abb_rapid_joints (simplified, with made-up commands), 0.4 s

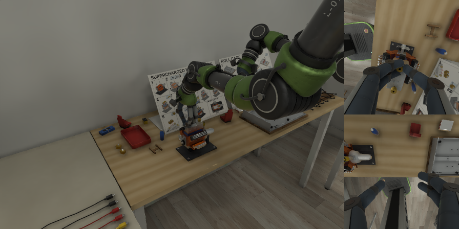R joints 18 -3 104 41 -102 94, 445 -267 1011, 0 0 -100, -24 -97 0, 65, tips 0 -42 145, 12 40 146, -12 40 146. L joints -29 16 69 -15 -49 -156, 568 -21 938, -1 1 -100, 98 -19 -2, 0, tips 0 10 145, 12 -4 145, -12 -9 146. Torso joints 837. Base. Camera 114 616 1421, 55 -67 -50, -78 -63 -3
T_ROB_R: MoveAbsJ [18.3,-2.7,104.4,40.7,-101.7,94.3], v10, fine, tool0;
T_ROB_R: g_MoveTo 64.8;
T_ROB_R: Set_thumb [0.0,-41.8,145.1];
T_ROB_R: Set_index [11.5,40.3,146.4];
T_ROB_R: Set_middle [-11.5,40.0,146.3];
T_ROB_L: MoveAbsJ [-28.8,16.1,69.2,-15.4,-48.6,-156.2], v10, fine, tool0;
T_ROB_L: g_MoveTo 0.0;
T_ROB_L: Set_thumb [0.0,9.9,144.6];
T_ROB_L: Set_index [11.5,-4.3,144.9];
T_ROB_L: Set_middle [-11.5,-9.2,146.4];
Set_torso [837.2];
Set_base [0.0,0.0,0.0];

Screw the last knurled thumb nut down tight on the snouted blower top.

T_ROB_R: MoveAbsJ [18.2,-2.7,104.4,40.7,-101.6,94.3], v10, fine, tool0;
T_ROB_R: g_MoveTo 65.4;
T_ROB_R: Set_thumb [0.0,-42.0,145.1];
T_ROB_R: Set_index [11.5,40.7,146.4];
T_ROB_R: Set_middle [-11.5,40.3,146.3];
T_ROB_L: MoveAbsJ [-27.5,15.1,70.4,-7.7,-45.8,-168.1], v80, fine, tool0;
T_ROB_L: Set_thumb [0.0,0.9,140.8];
T_ROB_L: Set_index [11.5,-1.7,143.7];
T_ROB_L: Set_middle [-11.5,-1.8,143.2];
Set_base [-0.1,0.0,0.0];
